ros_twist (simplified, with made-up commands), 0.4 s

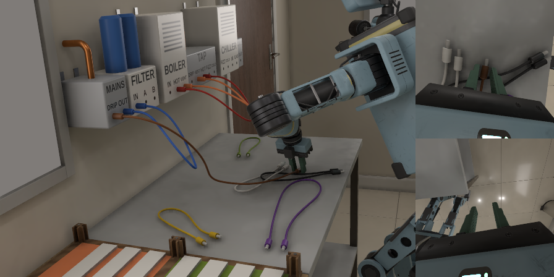R 370 -340 230, 0 1 -100, 44 -90 -1, 35. L 322 213 17, 3 -34 -94, -100 -8 -1, 25. Base. Camera -552 1588 613, 66 -70 -28, -74 -67 -7

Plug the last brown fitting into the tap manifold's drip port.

right_twist: {linear: {x: 0.000, y: 0.000, z: 0.000}, angular: {x: 0.00, y: 0.00, z: 0.00}}
right_gripper: {position: 0.035}
left_twist: {linear: {x: 0.000, y: 0.000, z: 0.000}, angular: {x: 0.00, y: 0.00, z: 0.00}}
left_gripper: {position: 0.000}
cmd_vel: {linear: {x: 0.000, y: 0.000}, angular: {z: 0.000}}
